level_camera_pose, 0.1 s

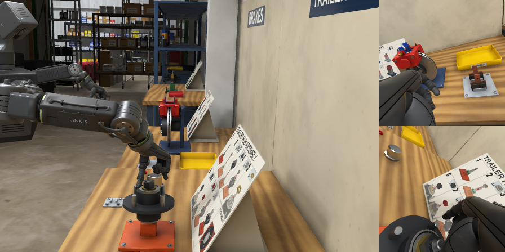R -85 369 1044, 0 100 0, 69 0 72, 57, tips 12 -9 104, 13 84 106, 5 37 63, -8 34 55, -18 33 50. L -425 326 1998, 16 94 -30, -89 1 -46, 37, tips 12 -5 95, 13 -73 96, 5 -36 62, -9 -34 55, -18 -33 49. Base. Camera 1368, 1 21 98, 100 -2 0
R479592511500600500569500572057t500500500i500500500m500500500r500500500l500500500 L394582749516594470411501454037t500500500i500500500m500500500r500500500l500500500 B500500500

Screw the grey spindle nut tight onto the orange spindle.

R478592510500600500566500575041t500512501i500489500 Lm500500499
